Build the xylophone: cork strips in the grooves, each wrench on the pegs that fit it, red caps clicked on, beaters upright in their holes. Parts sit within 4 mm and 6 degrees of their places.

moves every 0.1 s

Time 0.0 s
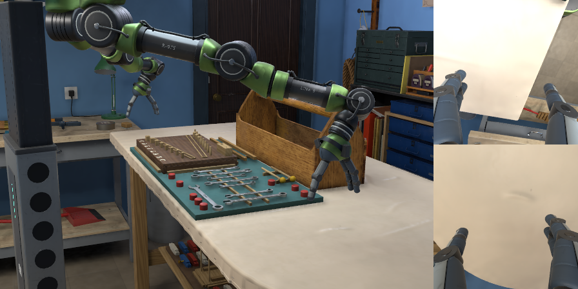C513 R580606575500600500587500549126t500425646i512574647m488574647e515522601 L413606872500600500413500451126t500575645i512426647m488426647e400529801

R497499500 L498499497
R501502505500502498500e494520505 L491500498500499499500
R506506513499504495500e492530509 L480502499499497499500
R512511522499507491500 L468506499498494498500
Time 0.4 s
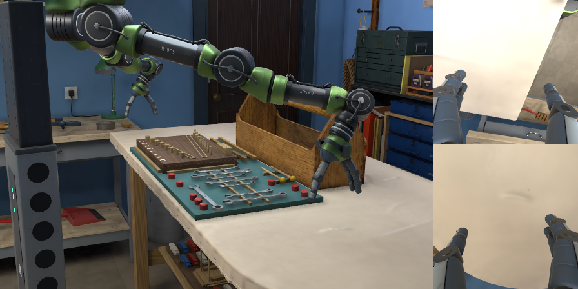C513 R582607577502600500588498547126t500425646i512574647m488574647e514526602 L410606872500600499414500449126t500575645i512426647m488426647e399531801

R517515532499510488500 L453510499497492497500
R521517540499514485500 L441514499496490496500
R523517545500517483500 L432519496496489495500
R523514548500518482500 L429522494496488494500
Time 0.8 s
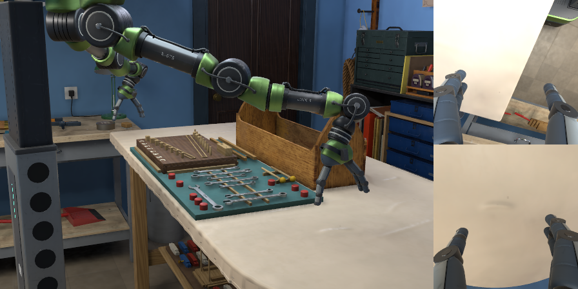C513 R590612589518598497593484534126t500425646i512574647m488574647e513534607 L393611872505600496420501440126t500575645i512426647m488426647e389534802

R521511547502519482500 L429526489496488494500
R519508546503520483500 L431528486497488494500
R517504544504521484500 L433532481497489494500
R515501543505521484500 L436535479498489493500
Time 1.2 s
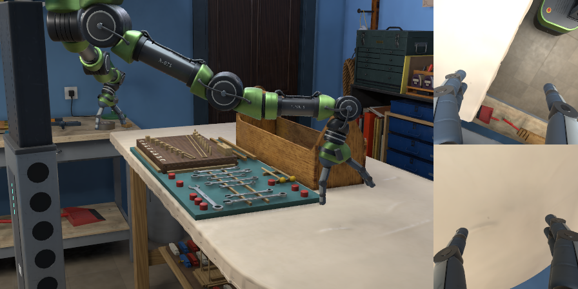C513 R597615604534594493593466512126t500425646i512574647m488574647e509544614 L371621868513599493428504431126t500575645i512426647m488426647e376540802

R512497542506521485500 L439538475499490493500
R509494541507521486500 L443541473500490492500
R506490539508522487500 L448545469500491493500
R503487538510522488500 L453548466501491492500
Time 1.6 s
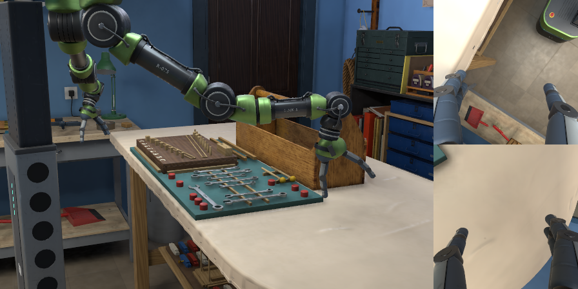C513 R600613616545589490588454491126t500425646i512574647m488574647e504553620 L356632862521598494436509424126t500575645i512426647m488426647e363548797

R501484537511522489500 L458551462501492493500
R499481536512522490500 L463553460502492493500
R496478535513521491500 L469554458503493493500
R494475534514521491500 L475555455504494493500
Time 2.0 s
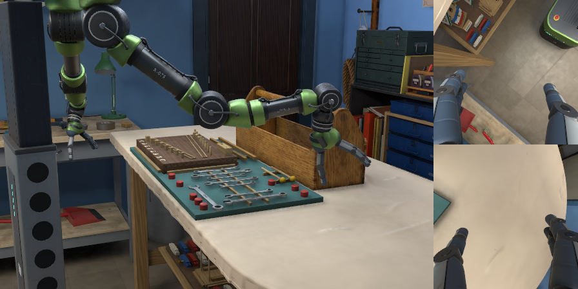C513 R600607629553584489575447462126t500425646i512574647m488574647e499560623 L342651848530595498444516418126t500575645i512426647m488426647e355558789

R491472533514521492500 L481556453504495493500
R489469531515521493500 L487556451505495494500
R486467530516520495500 L493555450505495494500
R484465530518519496500 L498555448506496495500
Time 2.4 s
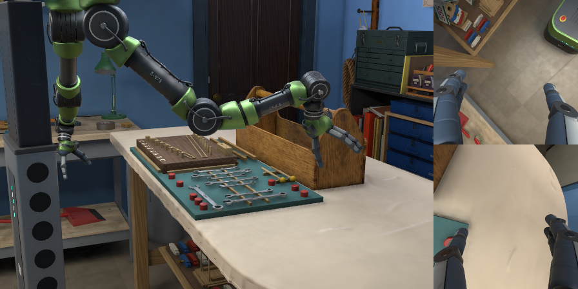C513 R597597639557581489560450438126t500425646i512574647m488574647e493565626 L339669834537593505450524417126t500575645i512426647m488426647e352570776

R481462528519518497500 L503553447506496495500
R478459528520518498500 L508551445507497496500
R475456527520517498500 L513549444507497496500
R471453527521516499500 L516547443507498496500
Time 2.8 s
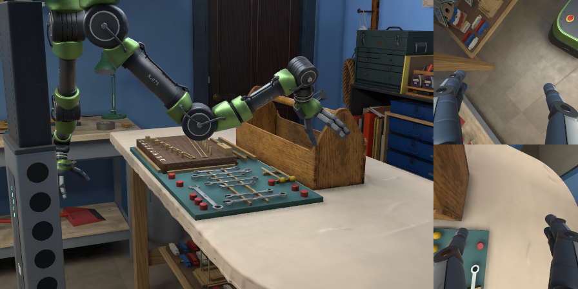C513 R590584649558582495544464418126t500425646i512574647m488574647e489569627 L341685817541590512454532417126t500575645i512426647m488426647e354581760

R468450525521515500500 L520544442507498496500
R464448524522514501500 L524541441507498497500
R462447523522512502500 L527537439508499497500
R461450520521510503500 L530533439508499498500
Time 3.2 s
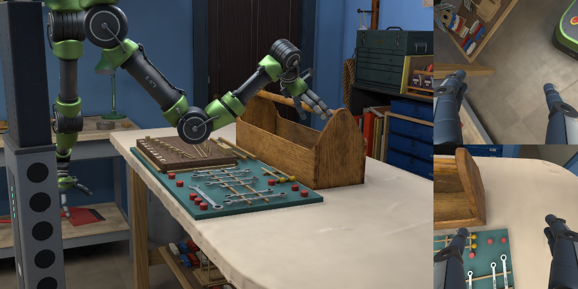C513 R579568657557582506531485406126t500425646i512574647m488574647e486572628 L349698799544587520457540419126t500575645i512426647m488426647e360590742

R465457516517507503500 L531528440508499498500
R471466512513505503500 L531524443507499498500
R481478507508503502500 L528518451506500499500
L523513460505500499500
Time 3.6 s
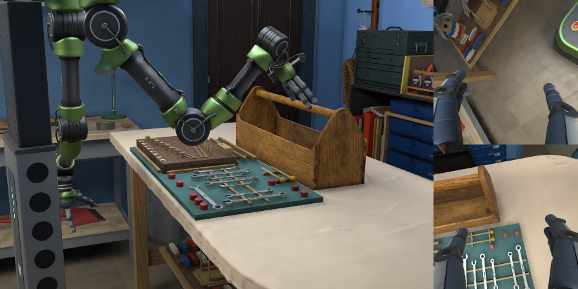C513 R571558661555582514526499403126t500425646i512574647m488574647e484573628 L358706782545585527458547422126t500575645i512426647m488426647e368593724

R496496501502501500500 L515508474
R498499500
hold
hold
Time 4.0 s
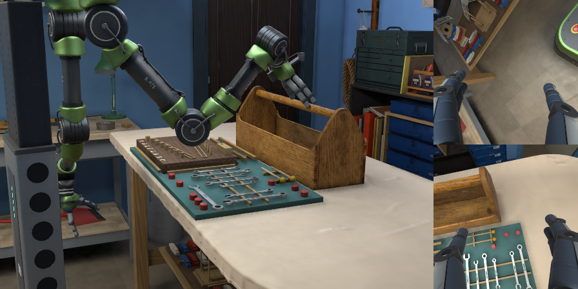C513 R570557661556582514525500403126t500425646i512574647m488574647e484573628 L361707777546584529459549423126t500575645i512426647m488426647e371594717

L499500499
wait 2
R499499499
L499500499
R498498499
hold
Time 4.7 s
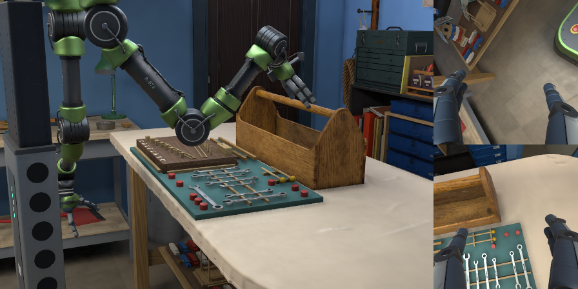C513 R570557661556582514525500403126t500425646i512574647m488574647e484573628 L361707777546584528459549423126t500575645i512426647m488426647e371594717

hold
R499499499
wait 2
B499503499
B496510497
B493521494
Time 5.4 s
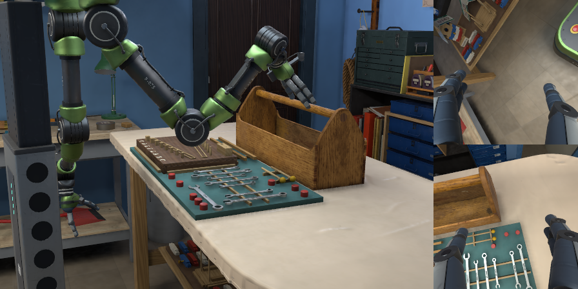C513 R570557661555582514525500403126t500425646i512574647m488574647e483573629 L361707777546584529458549423126t500575645i512426647m488426647e370594718

B489533491
B485544488
B482553485
B480559483
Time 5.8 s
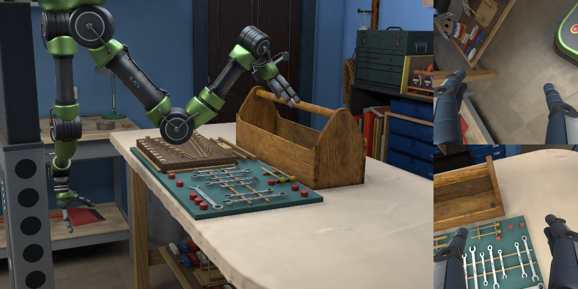C513 R556557667556582513522500402126t500425646i512574647m488574647e469573637 L351707790547584527456549425126t500575645i512426647m488426647e359594731

B479563482
L500499499 B478565482
B478565482
B479562482
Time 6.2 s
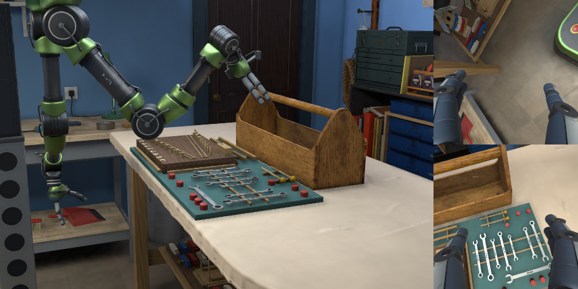C513 R535557677557582509517500401126t500425646i512574647m488574647e447573651 L337707810548584524452549427126t500575645i512426647m488426647e342594750

B481557483
B483550486
B486542488
B489532491
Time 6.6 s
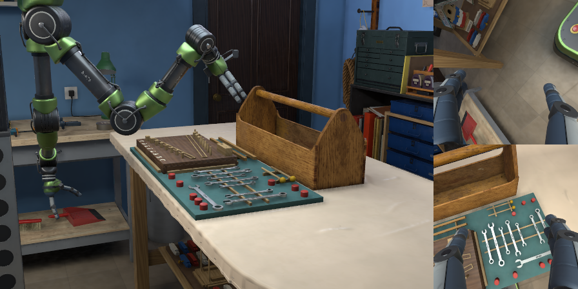C513 R519557687557582507512500401126t500425646i512574647m488574647e430573664 L327708828549584522449548429126t500575645i512426647m488426647e330594767

B493520494
hold
hold
hold
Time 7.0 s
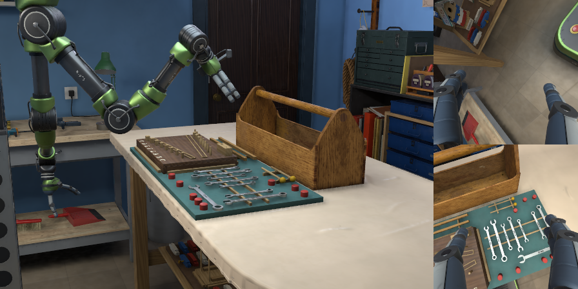C513 R515557688557582506511500401126t500425646i512574647m488574647e426573667 L325708832550584521448548429126t500575645i512426647m488426647e327594771

hold
hold
hold
hold
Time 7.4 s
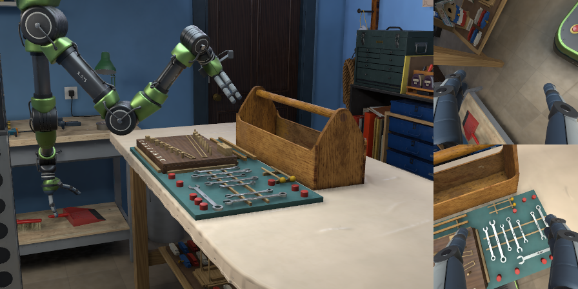C513 R516557687557582506511500401126t500425646i512574647m488574647e426573667 L325707831549584522448549430126t500575645i512426647m488426647e327594771

hold
hold
hold
B503498500
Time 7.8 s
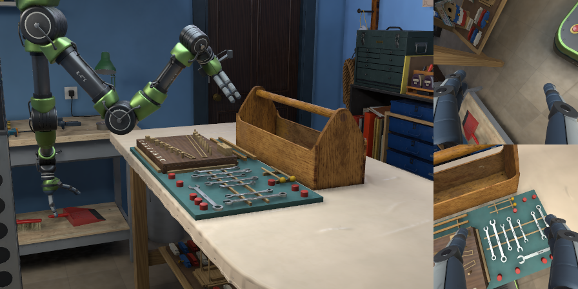C513 R516557688557582506511500401126t500425646i512574647m488574647e426573667 L325707831549584522448549430126t500575645i512426647m488426647e327594771

B513493500
B526487500
B539481500
B547477500
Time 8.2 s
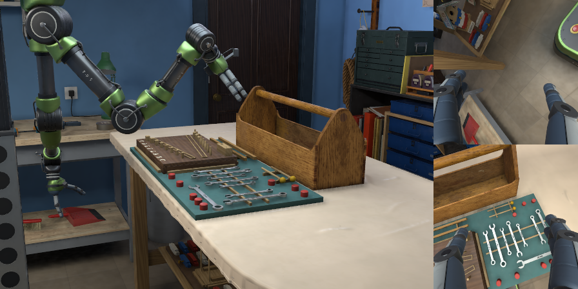C513 R524556687558581506511500401126t500425646i512574647m488574647e436573666 L334707831550584522449549430126t500575645i512426647m488426647e337594770

B550475500
B547476500
B539480500
B527486500
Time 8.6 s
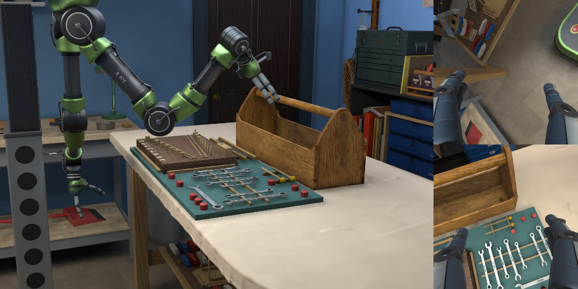C513 R547558685557582506511500401126t500425646i512574647m488574647e458573664 L356707828549585522448548430126t500575645i512426647m488426647e358594768

B513493500
hold
hold
hold
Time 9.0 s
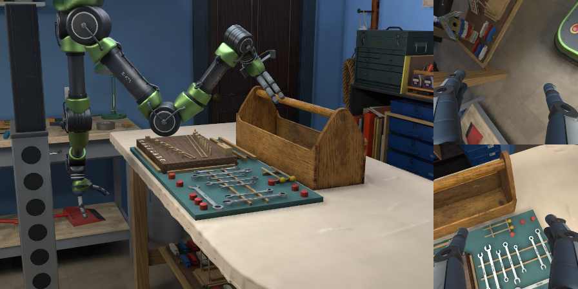C513 R551557684557582507511500401126t500425646i512574647m488574647e461574663 L360707828549584522448549430126t500575645i512426647m488426647e362594768

hold
hold
hold
hold
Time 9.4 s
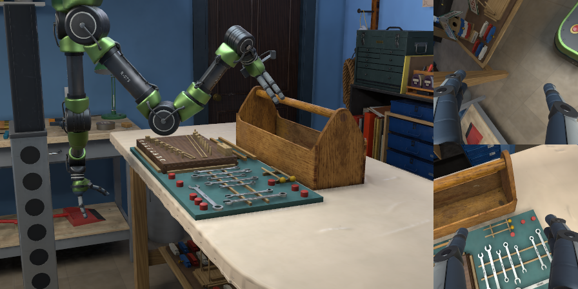C513 R552557684557582506511500401126t500425646i512574647m488574647e461573664 L360707828549584522448548430126t500575645i512426647m488426647e362594768

hold
hold
hold
hold
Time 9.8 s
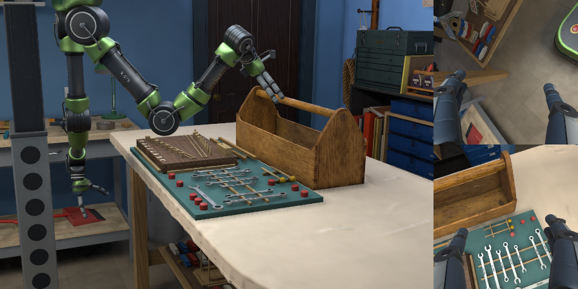C513 R551557684557582506511500401126t500425646i512574647m488574647e461573663 L360707828549584522448549430126t500575645i512426647m488426647e362594768

hold
R500496504499495499500t500507500i500494500m500494500
R501492510497489498500t500512500i500488500m500488500
R510491520495480497500t500511500i500489500m500489500
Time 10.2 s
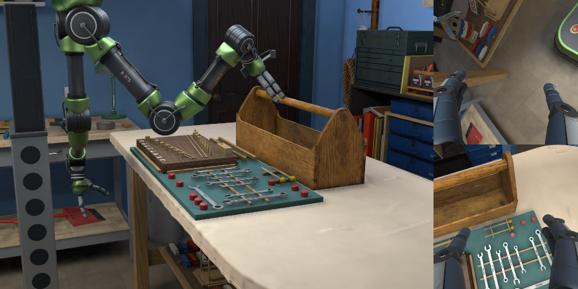C513 R551556685557581508515499401119t500432646i512567647m488567647e462573664 L360707828549584522448549430126t500575645i512426647m488426647e362594768

R522494529494474496500t500511499i500490499m500490499
R538498535494471496500t500511500i500489500m500489500
R550501539494471495500t500511500i500489500m500489500
R555503542494470495500t500512500i500488500m500488500
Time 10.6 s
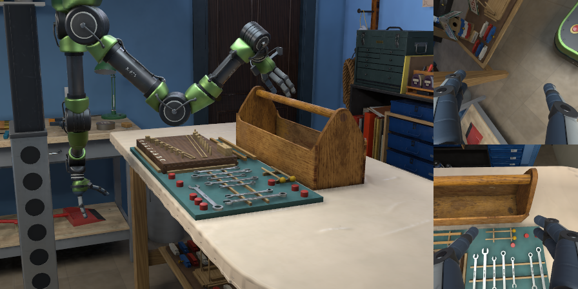C513 R561555695557580519543491410091t500445646i512554647m488554647e471564666 L360707828549584522448549430126t500575645i512426647m488426647e362594768

R554505546493469494500t500511500i500489500m500489500
R549506551491465493500t500511500i500489500m500489500
R542507557490462492500t500511500i500488500m500488500
R530509561488458491500t500512500i500488500m500488500
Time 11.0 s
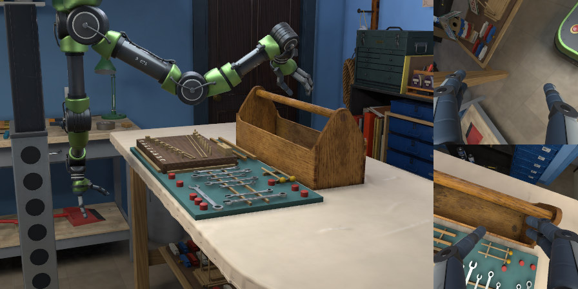C513 R578557711552579532571480432064t500459646i512540647m488540647e484547673 L360707828549584522448549430126t500575645i512426647m488426647e362594768

R518511564487455489500t500512500i500488500m500488500
R502513563485453486500t500512500i500488500m500488500
R490514562485452483500t500513500i500488500m500488500
R480515558487452481500t500504499i500497499m500497499
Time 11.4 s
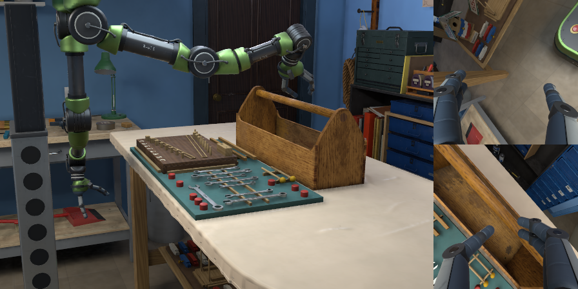C513 R582562731544578544590462477035t500474646i512526647m488526647e490528684 L360707828549584522448549430126t500575645i512426647m488426647e362594768

R474516555488452480500t500513496i500490497m500490497
R469516551490452481500t500502500i500497500m500497500
R466517548491451482500t500512496i500491498m500491498
R462517544491451484500t500499501i500500501m500500501
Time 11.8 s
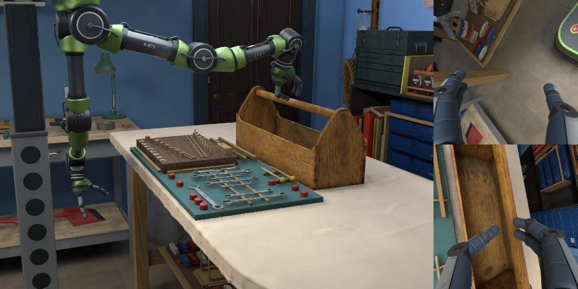C513 R574567749534576556578444528021t500482644i512520646m488520646e488527694 L360707828549584522448549430126t500575645i512426647m488426647e362594768

R460518540490450486500t500505499i500496499m500496499
R456518535488450488500t500512496i500490497m500490497
R454517531487449490500t500501500i500498500m500498500
R452517527485450492500t500493503i500504502m500504502
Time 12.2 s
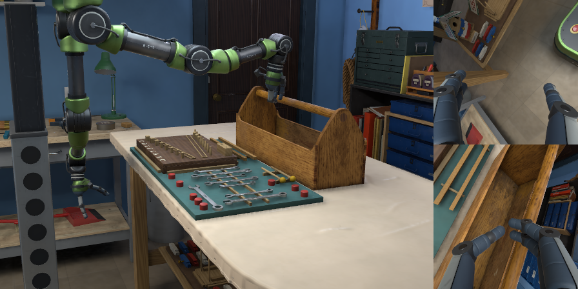C513 R560573761513579560542441569005t500491642i512512644m488512644e483529703 L360707828549584522448549430126t500575645i512426647m488426647e362594768

R451516523483450494500t500489504
R450517518481451495500
R450516515479452496500
R451517513478452495500
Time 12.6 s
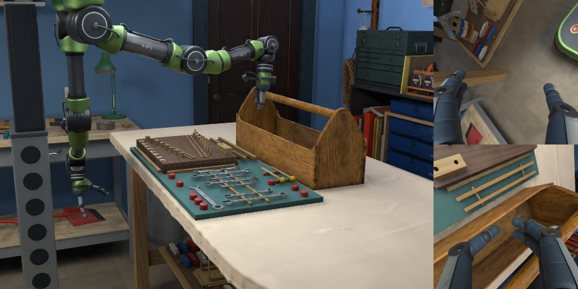C513 R547578767492588547501453588021t500480645i512519646m488519646e477530712 L360707828549584522448549430126t500575645i512426647m488426647e362594768

R452517512477453494500
R453519512478452493500
R455520513481452492500
R459522516485451491500
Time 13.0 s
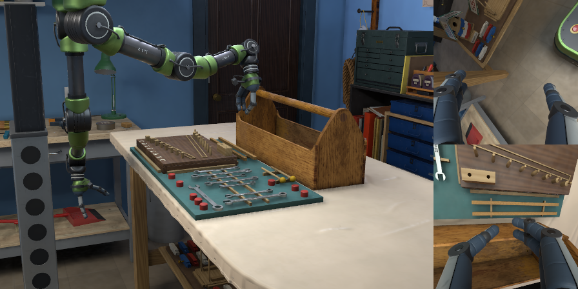C513 R530585771481597513447479582022t500480645i512519647m488519647e467538721 L360707828549584522448549430126t500575645i512426647m488426647e362594768

R463524519489450490500
R468526524494449490500
R473529528498448492500
R478533532502448494500
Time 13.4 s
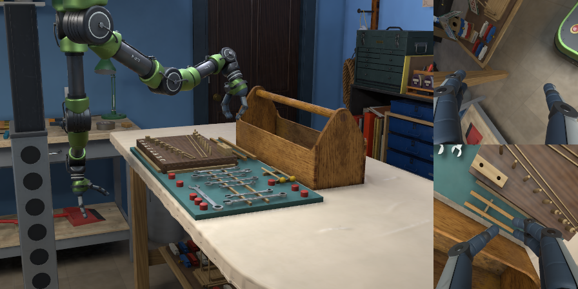C513 R520593778490599495410493542022t500480645i512519647m488519647e454551724 L360707828549584522448549430126t500575645i512426647m488426647e362594768

R481536535504448497500
R485539536506451499500
R488541534506455501500
R490540528506464502500
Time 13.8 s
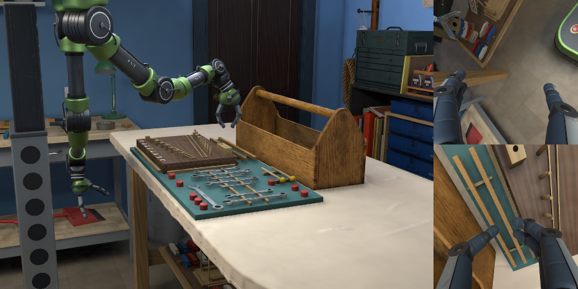C513 R515605790494600495401494489022t500480645i512519647m488519647e448558722 L360707828549584522448549430126t500575645i512426647m488426647e362594768

R493536520505473502500
R495529512504483501500
R497522506502490501500
R498515502
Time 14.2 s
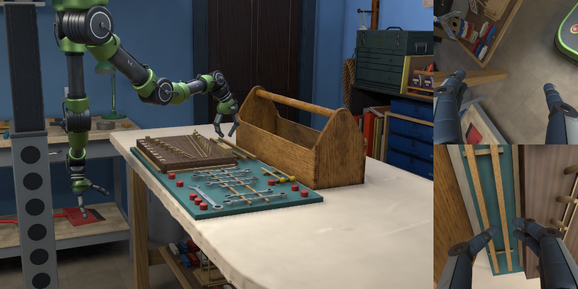C513 R513616796494600497407493464022t500480645i512519647m488519647e447559722 L360707828549584522448549430126t500575645i512426647m488426647e362594768

R499509500
R500505499
hold
hold
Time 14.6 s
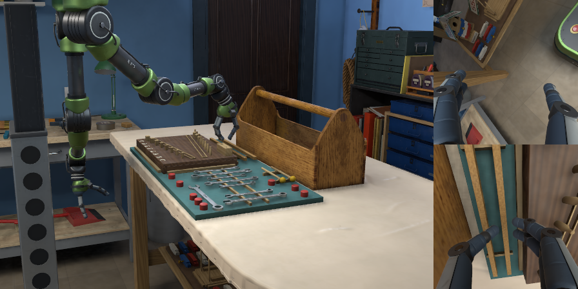C513 R513618796494600497407493463022t500480645i512519647m488519647e447559722 L360707828549584522448549430126t500575645i512426647m488426647e362594768

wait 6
R499499498
hold
hold
R500507498
R501514498
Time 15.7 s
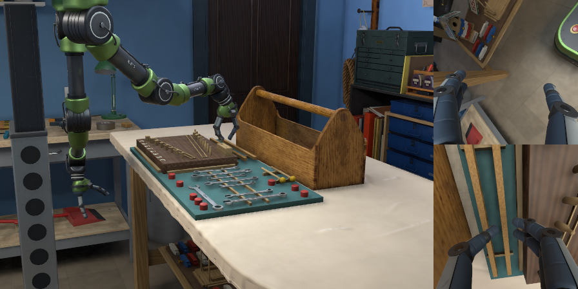C513 R513619796493600497407493463022t500480645i512519647m488519647e447559722 L360707828549584522448549430126t500575645i512426647m488426647e362594768

R501520498
R501520499
R500517499
R500513499
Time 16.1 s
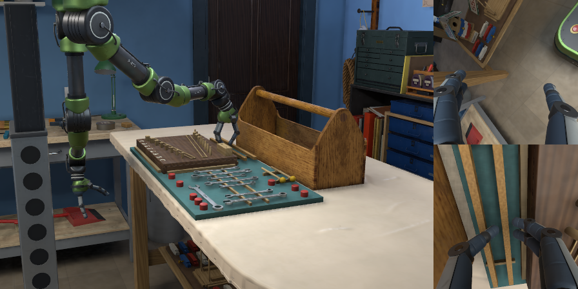C513 R514624796493600497407493463022t500480645i512519647m488519647e448557723 L360707828549584522448549430126t500575645i512426647m488426647e362594768

R500509498
R499506498
R499503498
hold
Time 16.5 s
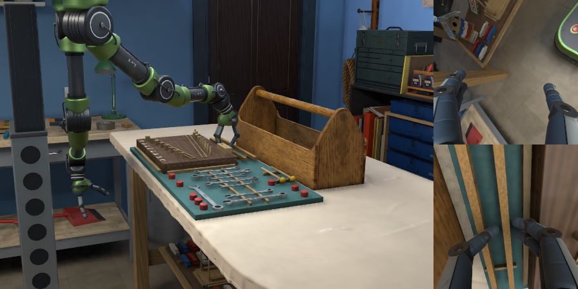C513 R514628796493600497407493463022t500480645i512519647m488519647e448557723 L360707828549584522448549430126t500575645i512426647m488426647e362594768

hold
Rt500504500i500496500m500496500
Rt500505500i500495500m500495500
Rt500505500i500495500m500495500
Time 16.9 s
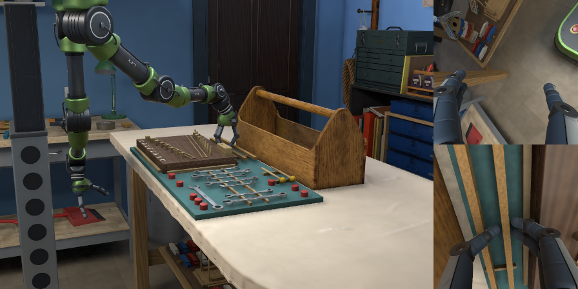C513 R514628796493600497407493463017t500483645i512517647m488517647e448557723 L360707828549584522448549430126t500575645i512426647m488426647e362594768

Rt500505500i500495500m500495500
Rt500505500i500495500m500495500
Rt500501500i500495500m500495500
Rt500504499i500497499m500497499
Rt500509496i500493497m500493497
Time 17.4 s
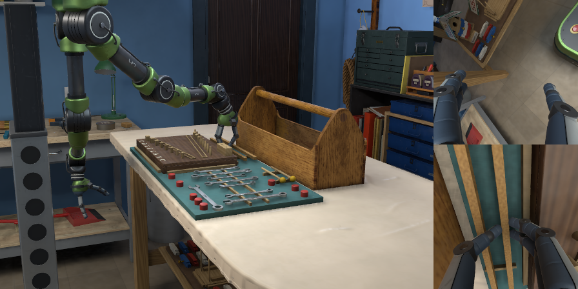C513 R514628796493600497407493463010t500486646i512512647m488512647e448557723 L360707828549584522448549430126t500575645i512426647m488426647e362594768

Rt500515493i500490495m500490495
Rt500515492i500489495m500490495
R500497499t500516493i500488495m500488495
R499487498t500514494
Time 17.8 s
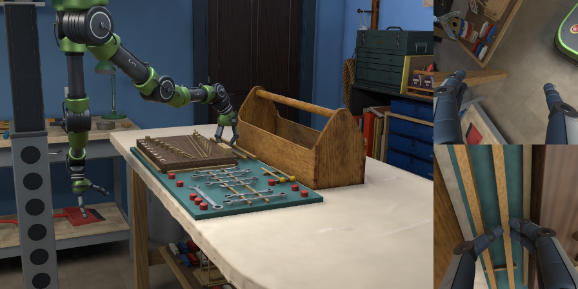C513 R514628796493600497407493463008t500488645i512512647m488512646e448557723 L360707828549584522448549430126t500575645i512426647m488426647e362594768

R497473498
R488458494
R477448490500499500500
R461450483499497500500
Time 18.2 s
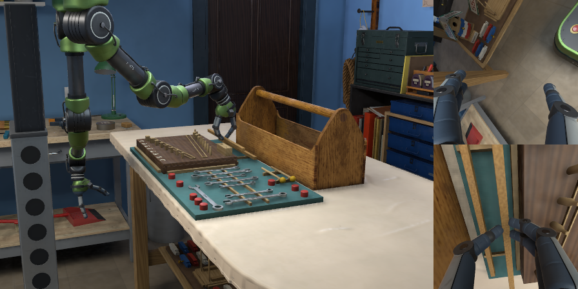C513 R510616794494600497407493463008t500488645i512512647m488512646e446561721 L360707828549584522448549430126t500575645i512426647m488426647e362594768

R447458477499496499500
R436472472498495499500
R430484469498495499500
R428495468497494499500
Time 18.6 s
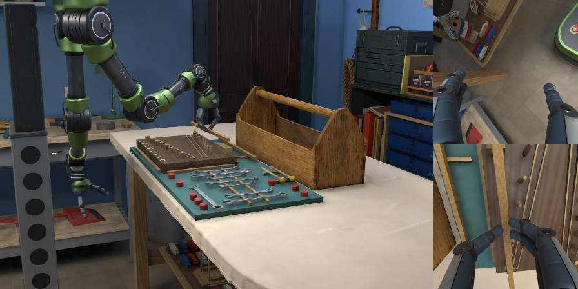C513 R491607786496600496409494458008t500488645i512512647m488512646e434574713 L360707828549584522448549430126t500575645i512426647m488426647e362594768

R428502468497494500500
R428508469497494500500
R430512470498495500500
R438514473498495499500
